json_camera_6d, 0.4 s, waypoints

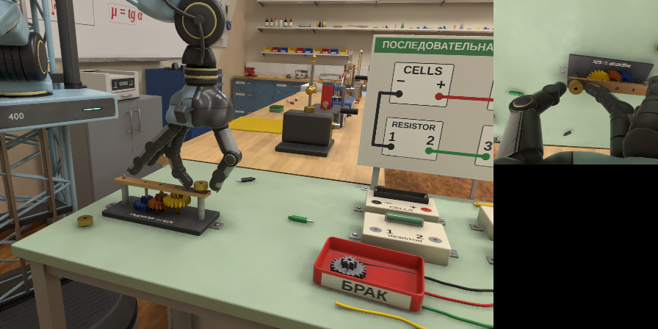R -87 26 698, -4 95 30, -96 -11 25, 34, tips 0 -30 176, 30 125 157, 0 28 178, -30 125 157. Camera 1148, 3 -96 -29
{"arm": {"position": [-0.087, 0.026, 0.698], "rotation": [-0.270, 0.276, -0.922, -0.962, -0.114, 0.247], "gripper": 0.034, "thumb": [0.000, -0.030, 0.176], "index": [0.030, 0.125, 0.157], "middle": [0.000, 0.028, 0.178], "ring": [-0.030, 0.125, 0.157]}}

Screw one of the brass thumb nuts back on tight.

{"arm": {"position": [-0.087, 0.027, 0.698], "rotation": [-0.279, 0.275, -0.920, -0.959, -0.116, 0.257], "gripper": 0.026, "thumb": [0.000, -0.025, 0.176], "index": [0.030, 0.125, 0.157], "middle": [0.000, 0.023, 0.178], "ring": [-0.030, 0.124, 0.157]}}
